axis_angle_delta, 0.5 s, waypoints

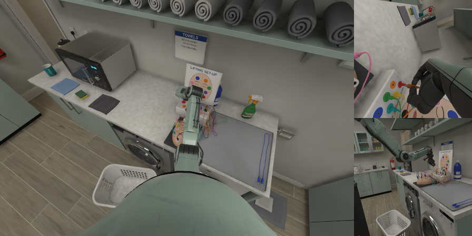R 837 25 179, 48 -29 -83, 50 87 -1, 0, tips 22 45 128, 25 69 131, 8 54 76, -13 51 68. Base. Camera 105 8 912, 60 7 -80, 11 -99 0

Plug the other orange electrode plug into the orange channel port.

position: 2.4 0.6 -6.4; rotation: -0.41 -0.88 -0.24 3.3; thumb: 0.3 2.0 -1.2; index: 0.4 -1.9 -1.3; middle: 0.0 0.0 0.0; ring: 0.0 0.0 0.0
